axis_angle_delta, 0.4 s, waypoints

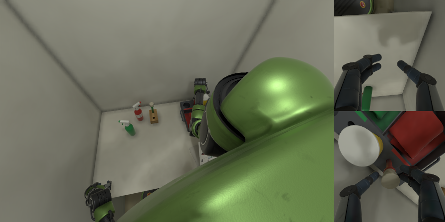R 450 -660 955, 0 3 -100, -39 92 3, 45, tips 0 -32 146, 12 30 146, -12 31 147. L 348 253 892, 30 -11 -95, 58 81 10, 34, tips 0 26 146, 12 -25 146, -12 -25 147. Base. Head -38 57. Camera 87 -45 1781, 42 -33 -84, -62 -78 0

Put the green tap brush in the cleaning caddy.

right position: 0.0 0.0 1.9; rotation: 0.62 -0.35 -0.70 0.7; gripper: 5.2; thumb: 0.0 -0.5 0.0; index: 0.0 0.5 0.0; middle: 0.0 0.4 0.0
left position: 0.0 0.0 0.0; rotation: -0.74 -0.67 0.01 0.1; thumb: 0.0 0.0 0.0; index: 0.0 0.0 0.0; middle: 0.0 0.0 0.0
base: 0.0 0.0 0.0
